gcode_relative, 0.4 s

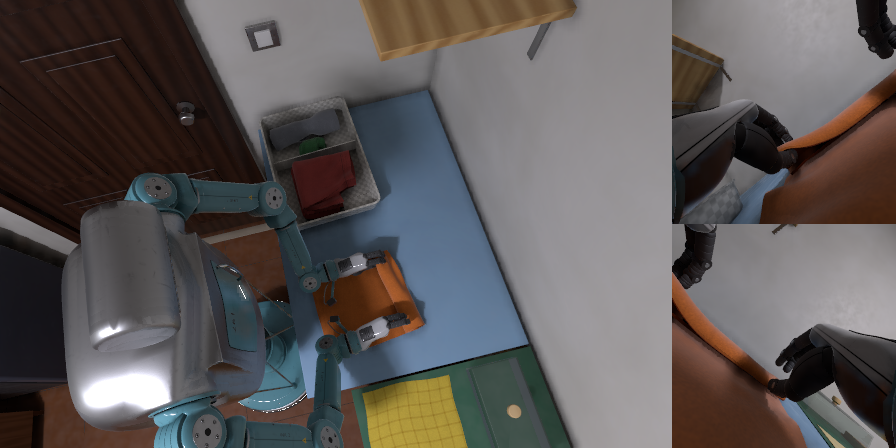R 510 -124 840, 81 0 -59, 59 0 81, 23, tips 15 28 124, 21 66 125, 4 66 125. L 518 63 840, 81 1 -59, -59 0 -81, 10, tips 16 -36 123, 21 -61 124, 4 -61 124. Base. Camera 363 -256 2044, 5 37 -93, 95 -32 -7

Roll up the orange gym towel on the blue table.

T1 G91 G1 X-4.5 Y0.1 Z8.9 A0.0 B3.4 C0.0 S39.9
T1 M100 (thumb) 0.0 -9.1 0.0
T1 M100 (index) 0.0 9.1 0.0
T1 M100 (middle) 0.0 9.1 0.0
T2 G91 G1 X-5.1 Y-1.0 Z8.1 A0.0 B3.4 C0.0 S24.8
T2 M100 (thumb) -1.3 12.8 1.3
T2 M100 (index) 0.0 -9.6 1.3
T2 M100 (middle) 0.0 -8.7 1.3
